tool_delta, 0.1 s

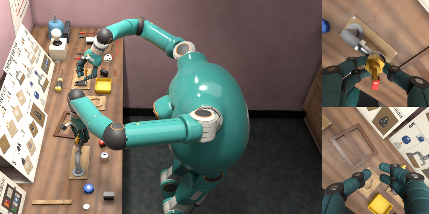R -268 1142 1489, -42 90 -8, -75 -30 59, 14, tips 0 -16 145, 12 15 147, -12 15 147. L -246 1252 1184, 0 100 0, -65 0 76, 18, tips 0 19 144, 12 -20 146, -12 -14 144. Base. Camera 1381, 6 66 75, 100 -8 0

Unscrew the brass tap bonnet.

R501500500500500500501t500500500i500501500m500501500 L505498498500500447485t500463477i500532484m500522489 B500500500
